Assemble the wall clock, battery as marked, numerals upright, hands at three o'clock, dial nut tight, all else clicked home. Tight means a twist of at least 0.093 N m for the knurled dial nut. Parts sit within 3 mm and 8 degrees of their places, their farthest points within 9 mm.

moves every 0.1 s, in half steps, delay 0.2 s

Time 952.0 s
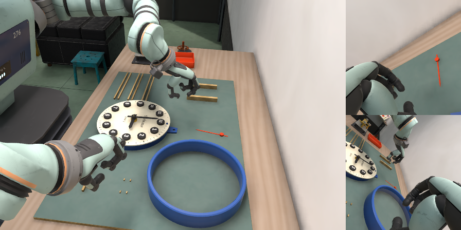C537 R477587327518595525556469577013t515521591i514557592m505536562e386542287 L511604410500600500406500467011t514477590i515444592m505464562e476558477

R496496503e505550495 Le512514498
R497498505e508542497 L498498502e512514498
R498498502e508532497 Le510514497
R498498502e510520499 L498500502
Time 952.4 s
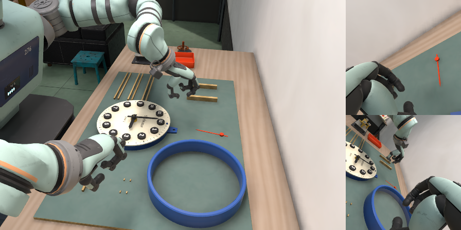C537 R477587327519595525555469577013t515521591i514557592m505536562e385554285 L511604410500600500406500467011t514477590i515444592m505464562e479561477

R498498502e508508499
hold
R496498503
hold
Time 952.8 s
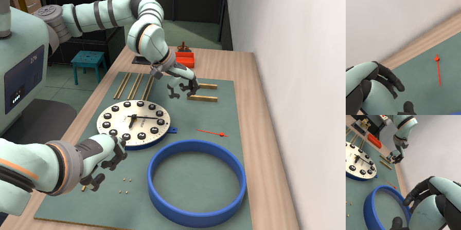C537 R477587327518595525555469577013t515521591i514557592m505536562e386558285 L511604410500600500406500467011t514477590i515444592m505464562e480562477

hold
hold
L517504494500492500500
L538512485500484500500
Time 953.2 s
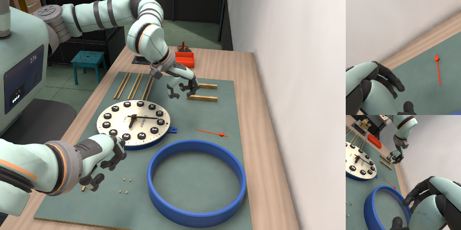C537 R477587327518595525555469577013t515521591i514557592m505536562e386558285 L511604410500600500406500467011t514477590i515444592m505464562e480562477

L563522473500474500500
L582530465500466498500
L590534462502464498500
L586534462502466498500
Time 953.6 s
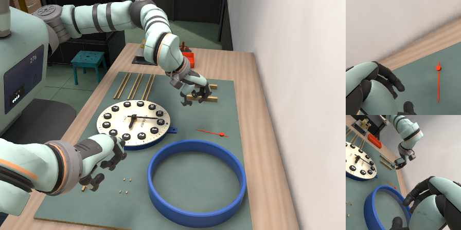C537 R477587327518595525555469577013t515521591i514557592m505536562e386558285 L524609404500600500413500450011t514477590i515444592m505464562e480566464

L563542473499474496500
L538554485499484496500
L518552496499492496500
L502544502
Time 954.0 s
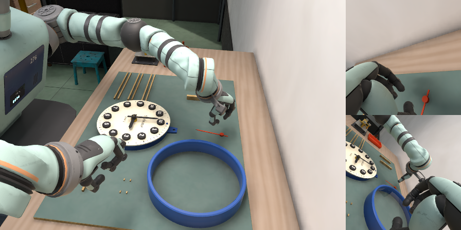C537 R477587327518595525555469577013t515521591i514557592m505536562e386558285 L539619397499600501425500434011t514477590i515444592m505464562e474574440

L499526504
L497508505
hold
hold
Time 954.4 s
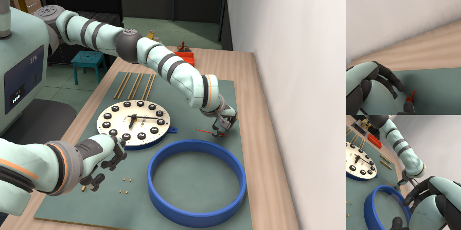C537 R477587327518595525555469577013t515521591i514557592m505536562e386558285 L540626397500600501426501433011t514477590i515444592m505464562e472578438

hold
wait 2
L493496507
hold
hold
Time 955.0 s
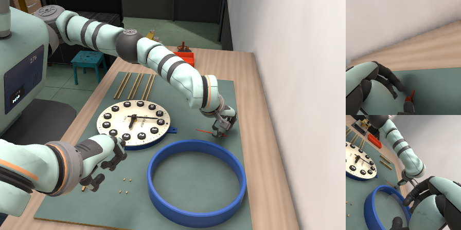C537 R477587327518595525555469577013t515521591i514557592m505536562e386558285 L540626397501600501426501433011t514477590i515444592m505464562e473578439

hold
hold
Le495496491
Le494484489
Le494478487
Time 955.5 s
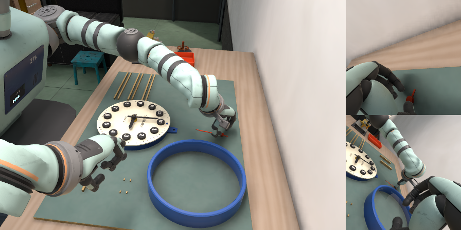C537 R477587327518595525555469577013t515521591i514557592m505536562e386557285 L540626397501600501426501433011t514477590i515444592m505464562e473577439

Le494480487
Le492482485
Le490484483
Le489486481
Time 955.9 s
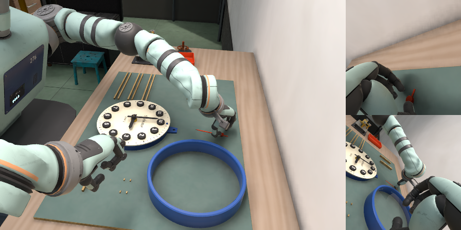C537 R477587327518595525555469577013t515521591i514557592m505536562e386557285 L540626397501600501426502433011t514477590i515444592m505464562e472571438

hold
hold
hold
L497504505502500500500
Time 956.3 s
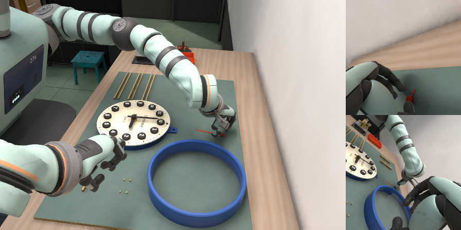C537 R477587327518595525555469577013t515521591i514557592m505536562e386558285 L540626397501600501426501433011t514477590i515444592m505464562e471568436

L496510503504498497500
L494512503
L495510505
L497504505
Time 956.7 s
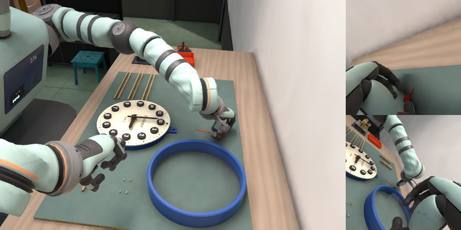C537 R477587327518595525555469577013t515521591i514557592m505536562e386558285 L540628397502600503426503432011t514477590i515444592m505464562e470571434

hold
L497500505
hold
Lt501498500i500502500
Lt500495500i500505500
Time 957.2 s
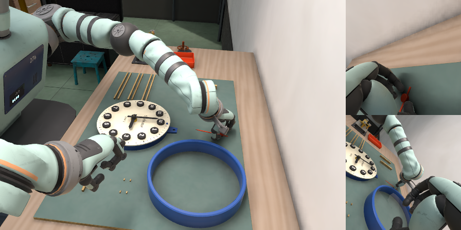C537 R476587327518595525555469577013t515521591i514557592m505536562e386557285 L540629397502600503426503432011t514477590i515444591m505464562e470571434

hold
Li500505500
Li501505500
hold
Lt501498500i501505500
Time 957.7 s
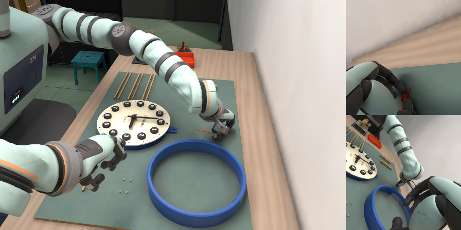C537 R477587327518595525555469577013t515521591i514557592m505536562e386557285 L540629397502600503426503432005t514473590i515449591m505464562e470571434

Li500505500
Lt501500500i500501500
Li500501499
Lt501497498i501503498m500500498
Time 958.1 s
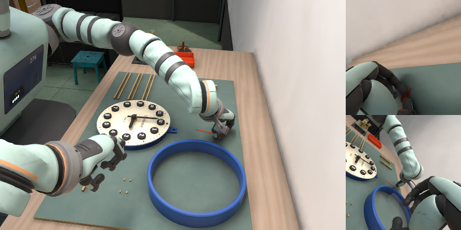C537 R477587327518595525555469577013t515521591i514557592m505536562e386557285 L540629397502600503426503432002t514473590i515452592m505464562e470571434

Lm500500497
Lt500496499i500504499
Li500504499m500500497
Lm500500497
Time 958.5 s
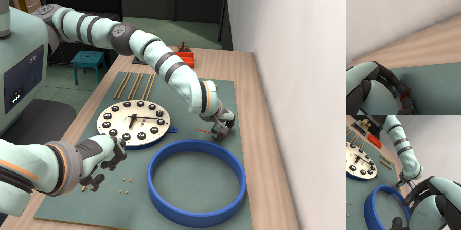C537 R477587327518595525555469577013t515521591i514557592m505536562e386557285 L540629397502600503426503432002t515472590i516452591m506463560e470571434

hold
hold
Li501505498m500500497
hold
hold
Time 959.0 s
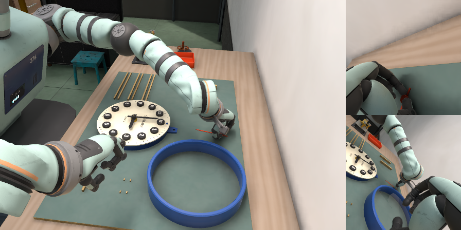C537 R477587327518595525555469577013t515521591i514557592m505536562e386557285 L540629397502600503426503432002t514472590i515452591m506463556e470571434

Lm500499498
hold
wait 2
L494492503
L494484503
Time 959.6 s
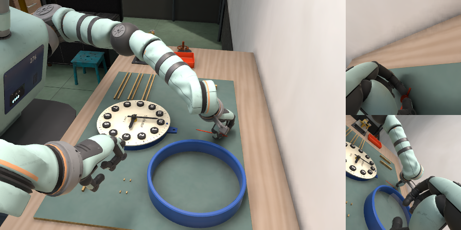C537 R477587327518595525555469577013t515521591i514557592m505536562e386557285 L540629397502600503427503432002t514472590i516452591m506462553e470571434

L497468505
L495450505t500497499i500503499
L493436505500502500500t500498499i500502499m500500501e496466501
L491430505500508500500m500501502e499454510
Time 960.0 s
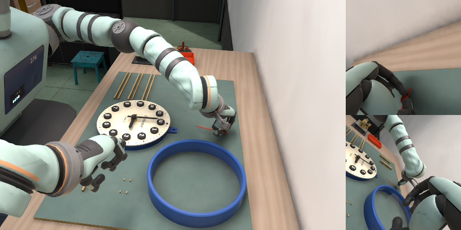C537 R477587327518595525555469577013t515521591i514557592m505536562e386558285 L540623397502600503426503432003t514472590i515453592m506462553e470567435

L479446507500526500500m500501503e508432545
L463466509500546500500
L453474510500558502500
L441484510498576502500
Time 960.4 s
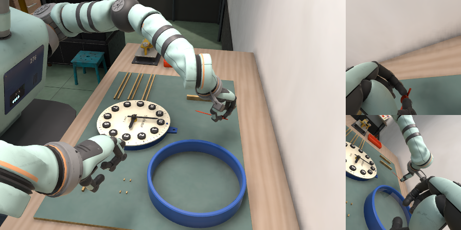C537 R477587327518595525555469577013t515521591i514557592m505536562e386558285 L536612398503600503415504448002t514473590i515452592m506463556e472551445

L429494512498592502500t500497499i500503498
L423496513498600502500i501504498m500499499
L423498511498600502500t500496499m500499498
L425498510500600502500e504522602
